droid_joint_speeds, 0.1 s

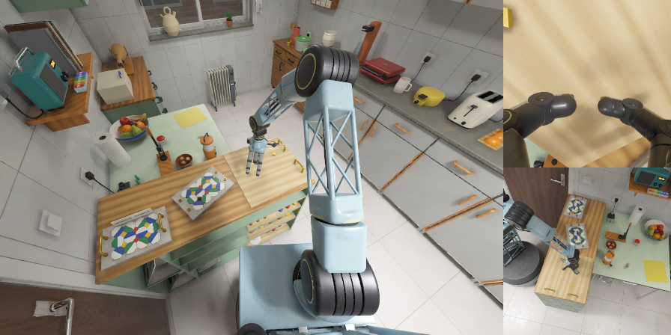R joints 2 50 18 98 -22 36 -135, 739 133 69, 0 1 -100, -96 29 1, 23, tips 0 -24 158, 30 124 158, 0 22 160, -30 124 157. Torso joints 624. Base. Camera 15 200 908, 62 -3 -79, -4 -100 0

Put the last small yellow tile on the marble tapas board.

[0.25, 0.26, -0.07, -0.45, 0.01, 0.21, -0.11, 0.84, 0.000, 0.000, 0.000, 0.000, 0.000, 0.000, 0.000, 0.000, 0.000, 0.000, 0.000, 0.000, -0.001, 0.000, 0.000, 0.00]
